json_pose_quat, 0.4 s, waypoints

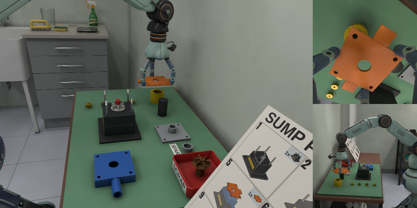R 564 196 126, 0 0 -100, 0 -100 0, 103, tips 0 -56 147, 54 31 147, -52 30 147. Base. Camera 331 -611 435, 26 86 -45, 96 -26 6
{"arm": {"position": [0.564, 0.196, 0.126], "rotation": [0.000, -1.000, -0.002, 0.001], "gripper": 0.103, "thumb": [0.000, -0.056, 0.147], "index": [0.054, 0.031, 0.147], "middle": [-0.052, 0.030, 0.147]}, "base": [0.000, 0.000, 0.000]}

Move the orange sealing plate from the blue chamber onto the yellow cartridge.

{"arm": {"position": [0.585, 0.232, 0.084], "rotation": [0.003, -1.000, -0.002, -0.002], "gripper": 0.088, "thumb": [0.000, -0.046, 0.147], "index": [0.034, 0.023, 0.147], "middle": [-0.032, 0.022, 0.146]}}
